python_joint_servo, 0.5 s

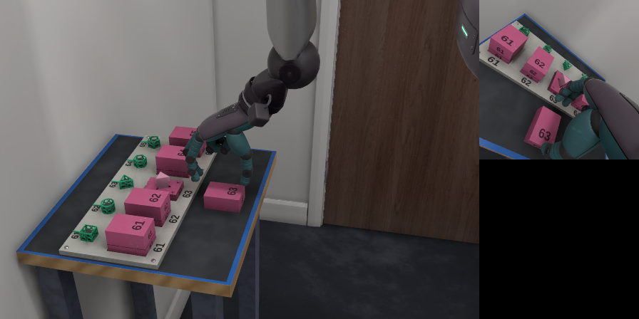R joints -2 72 -2 113 0 -41 3, 483 7 49, 0 0 -100, 100 -3 0, 68, tips 15 5 124, 24 89 125, 6 88 125, -10 40 66, -22 39 60. Torso joints 888. Base. Camera 260 761 572, 21 -82 -53, -97 -24 -1
arm.servo_j([-0.030, 1.249, -0.042, 1.964, 0.000, -0.719, 0.061])
arm.gripper.move(0.068)
arm.move_thumb(0.015, 0.005, 0.124)
arm.move_index(0.024, 0.089, 0.125)
arm.move_middle(0.006, 0.088, 0.125)
arm.move_ring(-0.010, 0.040, 0.066)
arm.move_little(-0.022, 0.039, 0.060)
torso.move(0.888)
base.move(0.000, 0.000, 0.000)

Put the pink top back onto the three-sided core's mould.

arm.servo_j([-0.010, 1.280, -0.041, 1.954, -0.055, -0.742, 0.054])
arm.move_thumb(0.015, 0.005, 0.125)
arm.move_index(0.024, 0.088, 0.125)
arm.move_ring(-0.010, 0.040, 0.065)
